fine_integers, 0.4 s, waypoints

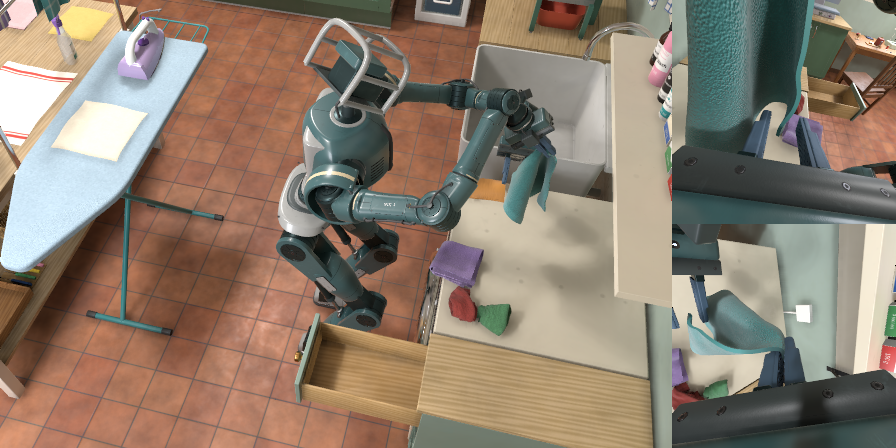R 565 -69 1260, 69 8 -72, 71 10 70, 4. L 508 -28 1087, -2 -91 -40, -100 3 0, 32. Base. Camera 304 -1331 2458, -14 60 -79, 97 23 0
56534,-6854,125982,16565,18975,7571,377,50790,-2791,108668,14859,-15213,9669,3241,0,0,0

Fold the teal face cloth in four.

56536,-6854,125986,16564,18979,7570,653,50754,-3209,108545,14863,-15205,9667,41,0,-1,0
